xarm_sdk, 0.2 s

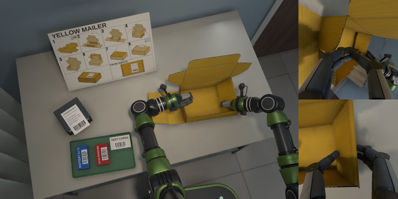R 551 -127 847, 42 5 -90, 3 -100 -4, 39, tips 0 -30 146, 12 26 147, -12 26 147. L 575 66 881, 19 -79 -59, 13 -57 81, 0, tips 0 10 144, 12 2 143, -12 2 144. Base. Camera 158 316 2144, 33 -6 -94, -14 -99 1
right.set_servo_cartesian([551.1, -127.4, 847.5, -177.4, -25.2, 0.4])
right.set_gripper_position(266)
right.move_thumb(0.0, -30.3, 145.6)
right.move_index(11.5, 25.8, 146.8)
right.move_middle(-11.5, 26.5, 146.9)
left.set_servo_cartesian([574.7, 65.8, 880.7, 125.9, -0.5, 13.1])
left.set_gripper_position(0)
left.move_thumb(0.0, 10.5, 144.5)
left.move_index(11.5, 2.3, 142.7)
left.move_middle(-11.5, 1.7, 143.9)
base.move(0.0, 0.0, 0.0)

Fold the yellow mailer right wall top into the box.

right.set_servo_cartesian([551.6, -129.1, 841.5, -179.3, -26.4, 1.2])
right.set_gripper_position(141)
right.move_thumb(0.0, -17.8, 142.5)
right.move_index(11.5, 14.7, 143.8)
right.move_middle(-11.5, 16.4, 144.3)
left.set_servo_cartesian([574.4, 63.9, 873.5, 125.1, -0.1, 12.7])
left.move_thumb(0.0, 8.4, 143.5)
left.move_index(11.5, -6.9, 146.0)
left.move_middle(-11.5, -2.8, 145.4)
